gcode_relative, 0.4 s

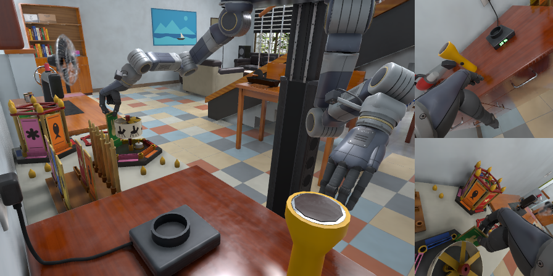R 522 -424 905, 6 -7 -100, 64 -77 9, 9, tips 15 35 124, 24 58 125, 6 59 125, -9 40 66, -22 39 59. L 350 379 894, 0 0 -100, -100 0 0, 96, tips 15 12 123, 21 -106 124, 4 -106 125, -13 -107 122, -28 -104 102. Base. Camera 829 547 1181, -59 -72 -37, -78 63 1

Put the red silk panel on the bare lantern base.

T1 G91 G1 X0.0 Y0.0 Z0.0 A0.0 B0.0 C0.0 S17.0
T1 M100 (middle) 0.0 0.5 0.9
